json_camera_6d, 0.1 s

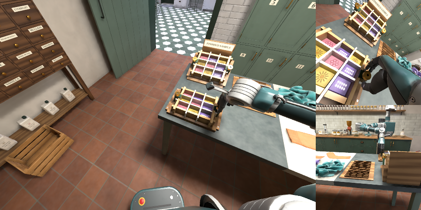R 314 11 589, 1 65 76, 48 -67 57, 39, tips 15 20 124, 23 74 126, 6 73 126, -10 40 62, -21 39 57. Base. Camera 555, 0 -63 -78
{"arm": {"position": [0.314, 0.011, 0.589], "rotation": [-0.877, -0.361, 0.317, 0.481, -0.670, 0.565], "gripper": 0.039, "thumb": [0.015, 0.020, 0.124], "index": [0.023, 0.074, 0.126], "middle": [0.006, 0.073, 0.126], "ring": [-0.010, 0.040, 0.062], "little": [-0.021, 0.039, 0.057]}, "base": [0.000, 0.000, 0.000]}

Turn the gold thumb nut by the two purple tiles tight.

{"arm": {"position": [0.315, 0.011, 0.589], "rotation": [-0.998, -0.038, 0.042, 0.056, -0.767, 0.639], "gripper": 0.039, "thumb": [0.015, 0.020, 0.124], "index": [0.023, 0.074, 0.126], "middle": [0.006, 0.073, 0.125], "ring": [-0.010, 0.041, 0.063], "little": [-0.021, 0.040, 0.059]}, "base": [0.000, 0.000, 0.000]}
